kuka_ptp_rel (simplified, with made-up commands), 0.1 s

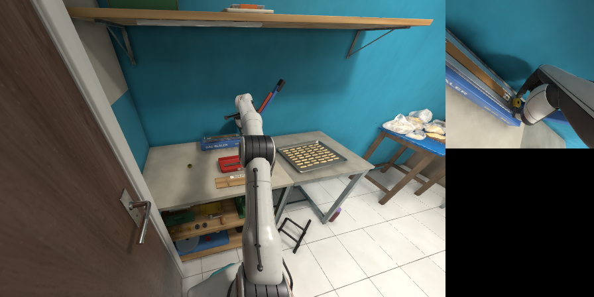R joints 25 46 48 -20 54 -30, 810 -369 902, -5 -27 -96, 98 -20 0, 17, tips 21 39 176, 22 90 178, 9 64 89, -14 60 80, -31 59 73. Torso joints 341. Camera 23 120 1423, 74 -32 -59, -40 -92 0

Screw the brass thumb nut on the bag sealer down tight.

GRIP(23.5)
SET_thumb({thumb_x 0.5, thumb_y 1.0, thumb_z 0.0})
SET_middle({middle_x 0.0, middle_y -0.5, middle_z 2.5})
SET_ring({ring_x -0.3, ring_y 0.4, ring_z 1.7})
SET_little({little_x 0.3, little_y -0.6, little_z 2.0})
